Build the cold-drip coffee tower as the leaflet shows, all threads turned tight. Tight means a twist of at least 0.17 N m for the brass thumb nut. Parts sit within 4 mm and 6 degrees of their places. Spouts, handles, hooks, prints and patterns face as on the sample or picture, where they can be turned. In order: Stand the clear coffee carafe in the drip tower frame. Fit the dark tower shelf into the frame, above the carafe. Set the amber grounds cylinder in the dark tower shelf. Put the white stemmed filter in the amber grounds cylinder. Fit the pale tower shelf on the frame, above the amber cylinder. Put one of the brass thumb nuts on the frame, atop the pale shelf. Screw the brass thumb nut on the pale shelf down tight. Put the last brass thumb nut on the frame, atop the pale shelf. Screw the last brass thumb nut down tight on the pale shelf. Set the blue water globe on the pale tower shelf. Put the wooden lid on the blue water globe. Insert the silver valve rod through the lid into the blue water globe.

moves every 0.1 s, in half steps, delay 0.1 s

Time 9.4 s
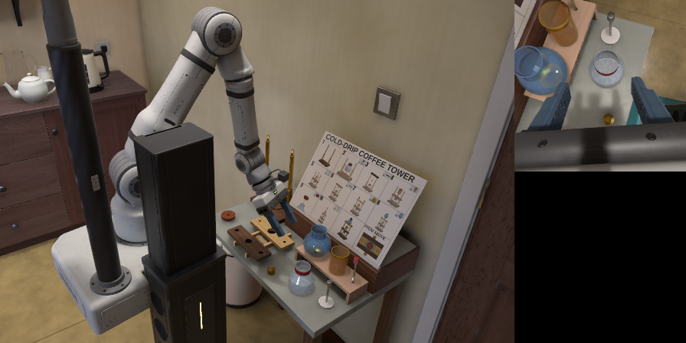C529 R534683494551580469449500414066e481545502

R542556446
R532556464
R517544482
R507530493
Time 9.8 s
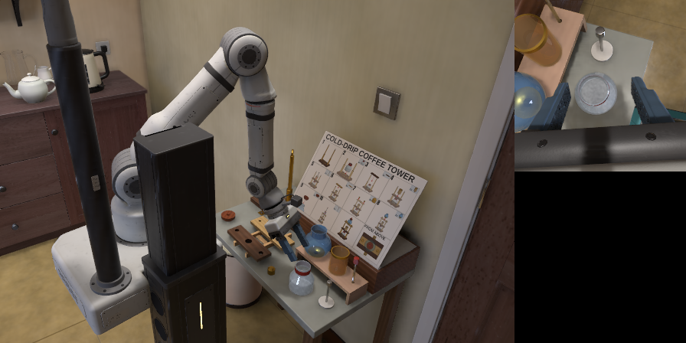C529 R542695483551580469449500414066e497555497

R502514499
hold
hold
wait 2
R503508505
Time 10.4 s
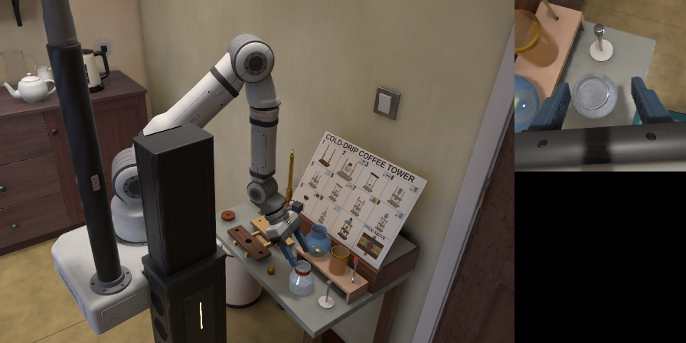C529 R542698483552580469449500414066e501558497

R508518509
R510530512
R510538512500498500500
R510538508
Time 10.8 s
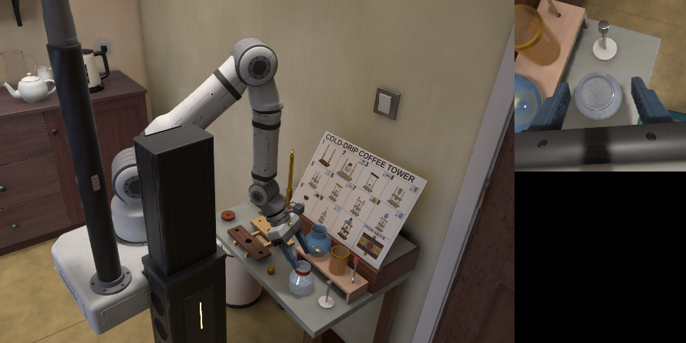C529 R544702484552580469449500414066e504562499

R507532500
R505526497
R503520498
R500510500
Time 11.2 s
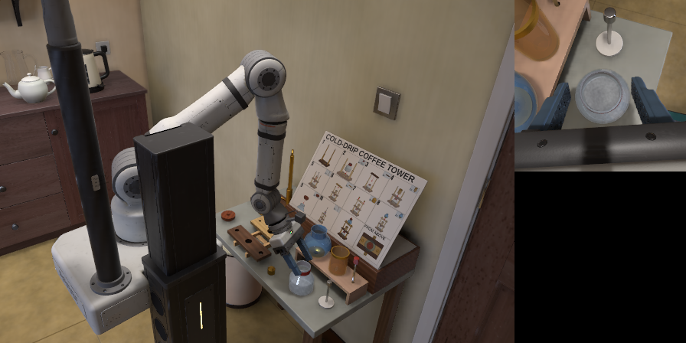C529 R545709485552580470450500414066e509569501

hold
R500500500
hold
R500500500500500500473
hold
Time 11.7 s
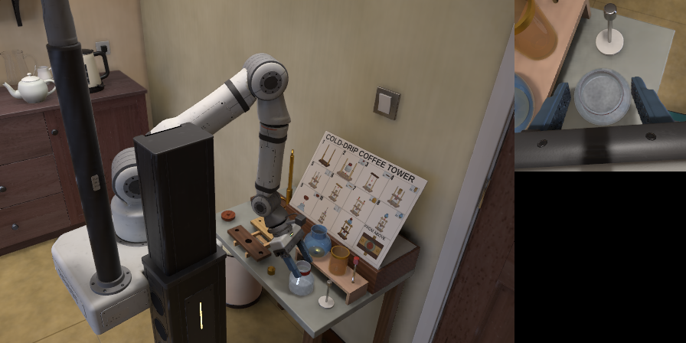C529 R546710485552580470450500413066e510570501

hold
hold
hold
hold
